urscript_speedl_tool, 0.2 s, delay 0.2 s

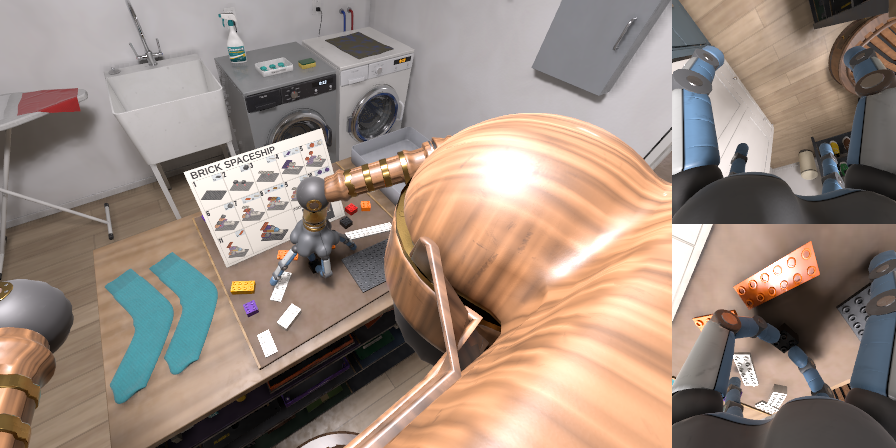R -60 780 527, -3 100 -2, 50 0 -87, 24, tips 0 -21 163, 132 0 168, 0 23 163, -131 0 168. L -704 601 -107, 0 100 0, 65 0 76, 195, tips 0 110 179, 110 0 179, 0 -110 179, -110 0 179. Base. Head -50 48. Camera 1668, 0 75 66, 100 0 0

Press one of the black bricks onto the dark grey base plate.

speedl(in_tool([0.111, 0.018, -0.063, -0.01, 0.00, -0.08]), a=5) # right
rq_move(242) # right
set_thumb([0.000, 0.000, 0.000]) # right
set_index([-0.011, 0.000, 0.006]) # right
set_middle([0.000, -0.009, -0.008]) # right
set_ring([0.011, 0.000, 0.004]) # right
speedl(in_tool([0.000, 0.000, 0.000, 0.00, 0.00, 0.00]), a=5) # left
rq_move(0) # left
set_thumb([0.000, 0.000, 0.000]) # left
set_index([0.000, 0.000, 0.000]) # left
set_middle([0.000, 0.000, 0.000]) # left
set_ring([0.000, 0.000, 0.000]) # left
set_base([0.000, 0.000, 0.00])
set_head([0.00, 0.00])
